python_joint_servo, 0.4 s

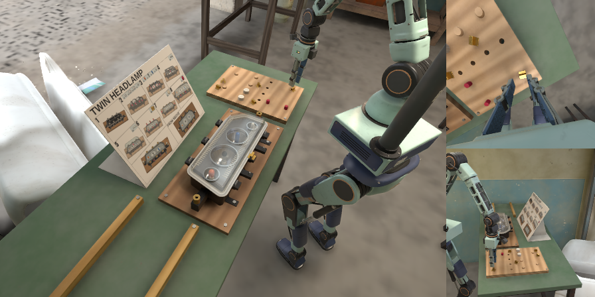R joints -5 29 -5 120 5 31 -18, 444 9 60, 0 0 -100, 26 -97 0, 33. Torso joints 392. Base. Camera -310 866 765, 56 -37 -74, -49 -87 6
arm.servo_j([-0.087, 0.510, -0.079, 2.092, 0.082, 0.544, -0.317])
arm.gripper.move(0.033)
torso.move(0.392)
base.move(0.000, 0.000, 0.000)

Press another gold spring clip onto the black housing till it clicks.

arm.servo_j([-0.075, 0.542, -0.078, 2.086, 0.082, 0.512, -0.329])
